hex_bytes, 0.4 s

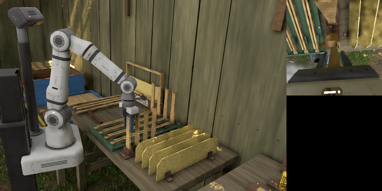R -56 580 1111, 1 100 0, 59 0 -81, 42. Base. Camera 748, 1 34 94, 100 -3 0

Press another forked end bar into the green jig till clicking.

804803807800800800FFF800800800
